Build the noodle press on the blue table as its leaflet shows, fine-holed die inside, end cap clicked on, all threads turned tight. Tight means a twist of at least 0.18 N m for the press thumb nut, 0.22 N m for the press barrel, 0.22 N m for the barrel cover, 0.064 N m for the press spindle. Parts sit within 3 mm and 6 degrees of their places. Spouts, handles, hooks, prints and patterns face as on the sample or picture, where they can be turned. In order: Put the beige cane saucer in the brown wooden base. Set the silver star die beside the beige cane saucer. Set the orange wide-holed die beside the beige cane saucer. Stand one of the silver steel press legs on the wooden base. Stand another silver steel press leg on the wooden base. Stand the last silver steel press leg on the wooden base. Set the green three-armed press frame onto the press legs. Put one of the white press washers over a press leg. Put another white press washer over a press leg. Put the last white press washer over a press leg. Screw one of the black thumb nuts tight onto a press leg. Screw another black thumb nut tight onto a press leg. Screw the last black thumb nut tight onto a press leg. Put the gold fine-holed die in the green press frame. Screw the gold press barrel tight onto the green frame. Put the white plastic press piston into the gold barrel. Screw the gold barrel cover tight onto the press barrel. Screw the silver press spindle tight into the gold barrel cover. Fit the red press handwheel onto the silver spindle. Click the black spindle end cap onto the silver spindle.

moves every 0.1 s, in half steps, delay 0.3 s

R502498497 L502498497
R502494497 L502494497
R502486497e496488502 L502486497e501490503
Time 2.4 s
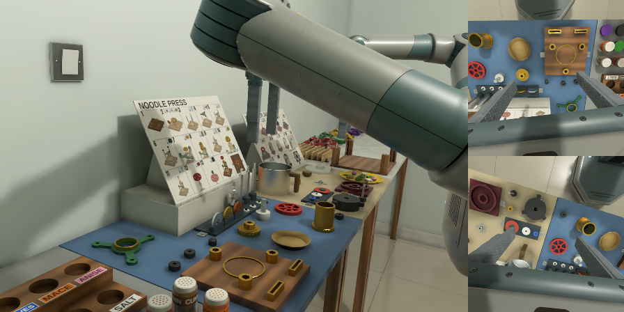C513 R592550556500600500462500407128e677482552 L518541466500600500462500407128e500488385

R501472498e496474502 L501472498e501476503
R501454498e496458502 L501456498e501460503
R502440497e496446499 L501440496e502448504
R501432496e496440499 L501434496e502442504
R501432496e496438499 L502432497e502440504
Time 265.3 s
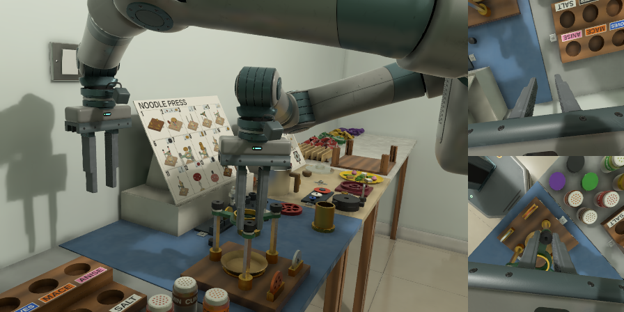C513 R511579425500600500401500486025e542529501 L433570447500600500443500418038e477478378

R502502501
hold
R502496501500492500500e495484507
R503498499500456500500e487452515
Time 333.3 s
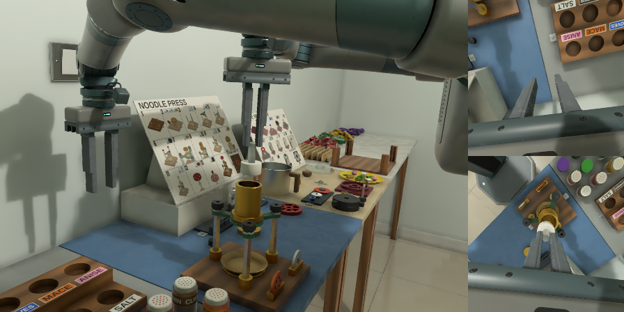C513 R511542447500600500402500482015e544487524 L432570447501600500443500418038e477478378

hold
hold
R506498502
R505498503
R505498503
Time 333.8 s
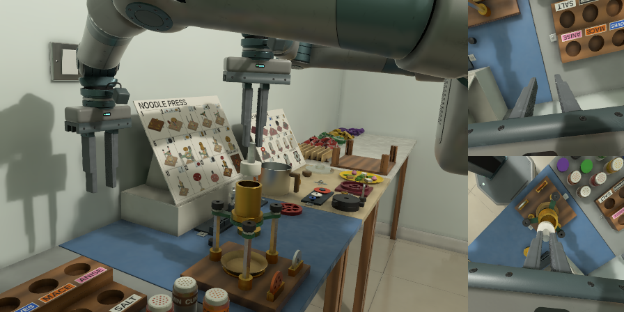C513 R511542447500600500402500482015e544487524 L432570447501600500443500418038e477478378

hold
hold
hold
R501504491
R500510483
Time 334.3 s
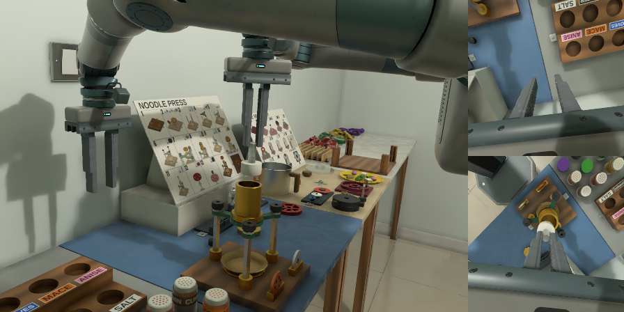C513 R512542447500600500402500482015e544487524 L433570447501600500443500418038e477478378

R497516479
R498516482
R501516488
R502516494
R503516499
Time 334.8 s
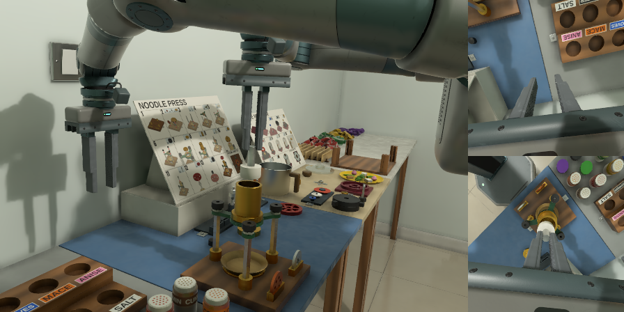C513 R511544445500600500402500482015e543488522 L433570447501600500443500418038e477478378

R503516499
R502516501
R503520499
R504534501
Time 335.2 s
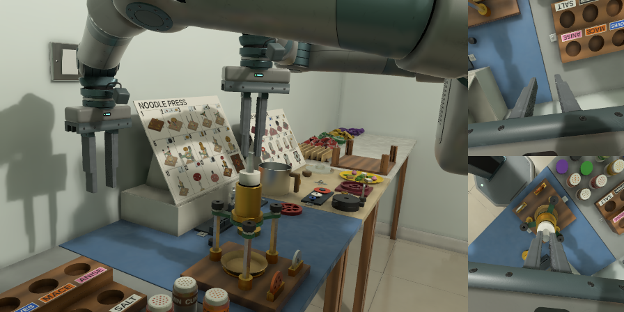C513 R511547444500600500402500482015e542490521 L432570447501600500443500418038e477478378

R504550501
R503560502e504534505
R503562502
R503554502
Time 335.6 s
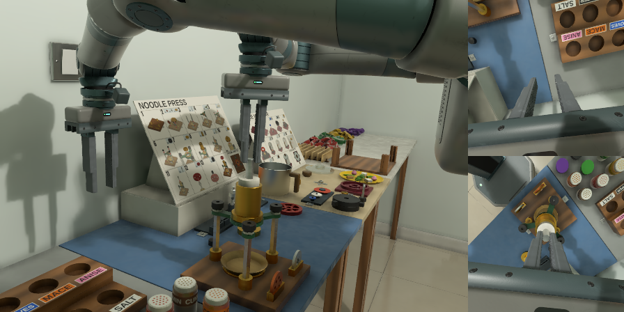C513 R511551444500600500402500482015e543492521 L433570447501600500443500418038e477478378

R504546501
R503536499
R503528499
R503520499
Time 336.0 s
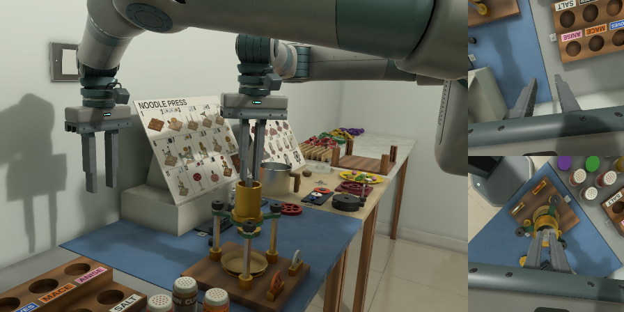C513 R511561444500600500402500482015e543498522 L432570447501600500443500418038e477478378

R502514501
hold
R503502502
hold
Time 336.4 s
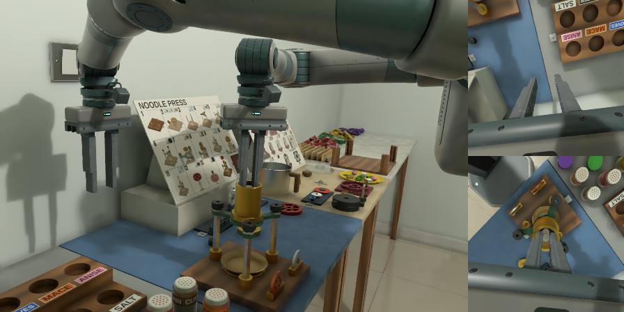C513 R511565444500600500402500482015e543501521 L433570447501600500443500418038e477478378

hold
R503500502500500500510
R503500502500500500503
hold
hold
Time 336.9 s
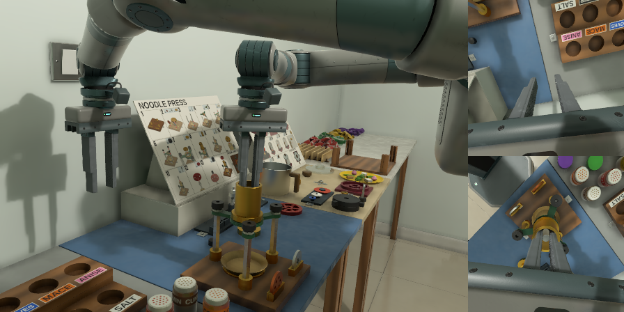C513 R511566444500600500402500482015e543502522 L433570447501600500443500418038e477478378

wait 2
R504486501
R503470502
R504450512500496500500
R505438528500488500540
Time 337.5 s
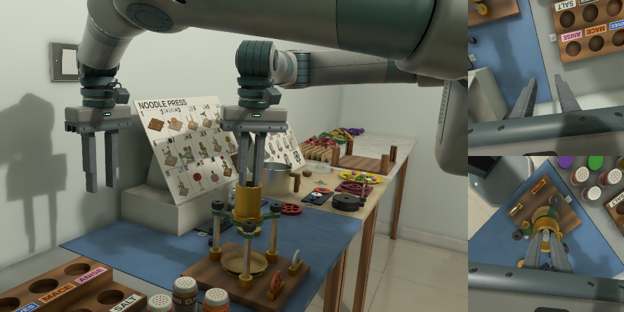C513 R511566444500600500402500482017e543502522 L433570447501600500443500418038e477478378

R508448556500476500540
R511470580500464500540
R512502596500454500531
R513528598500448500500
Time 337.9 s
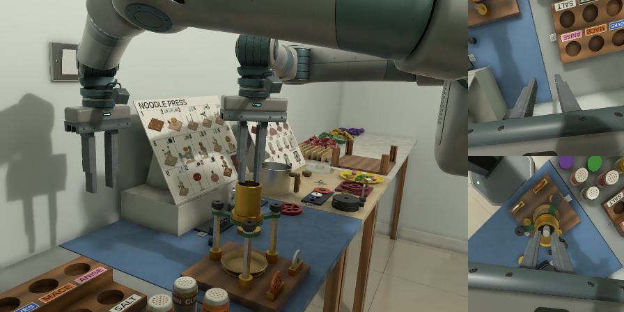C513 R511560446500600500402500479038e544499523 L432570447501600500443501418038e477478378

R514552594500446500500
R511566590500446500500
R512576586500448500500e554538559
R511580583502448501500
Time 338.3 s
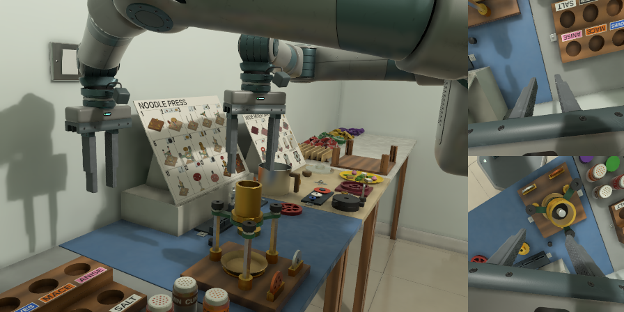C513 R512560460500600500410500456084e550497533 L433570447501600500443500418038e477478378

R511582583502448501500
R511582583502446501500
R510582584500446500500
R510582584500446500500
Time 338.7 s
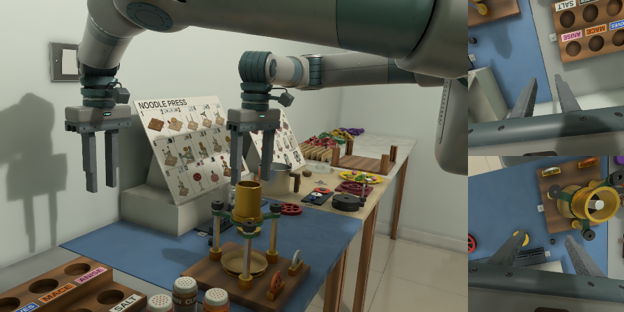C513 R513570471500600500423500436084e559503543 L433570447500600500443500418038e477478378

R510582584500446500500
R511582583502446501500
R511580580502448501500
R510574574502452501500e542522526
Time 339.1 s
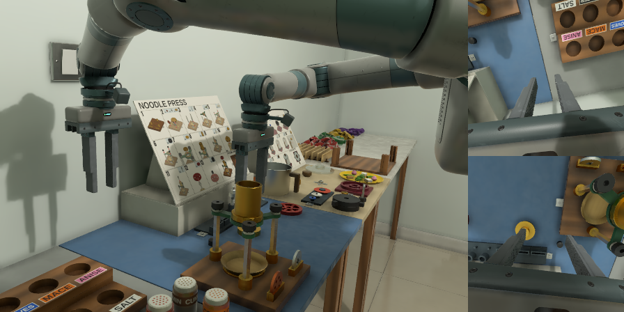C513 R515584486500600500448500415084e567509551 L433570447500600500443500418038e477478378

R509560562500460500500e533516520
R506544545500470500500e523512513
R504526527e511508505
R504512512
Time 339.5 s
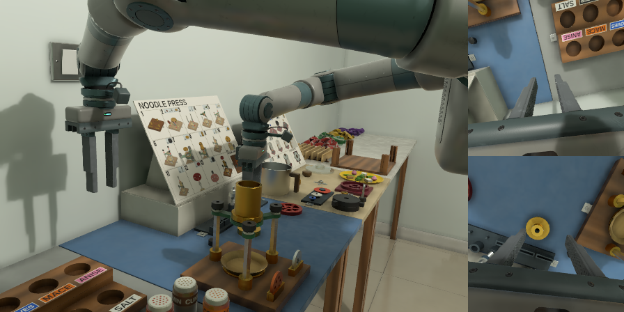C513 R516597498500600500473500404084e575514556 L433570447500600500443500418038e477478378

hold
hold
hold
hold
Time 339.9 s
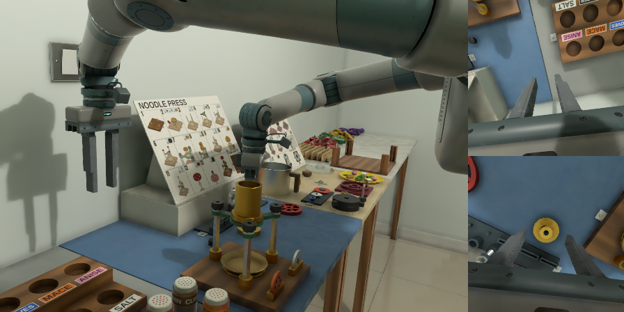C513 R517601502501600500483500401084e578515558 L433570447500600500443500418038e477477378

hold
R501498498
R499498497
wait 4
R503504499
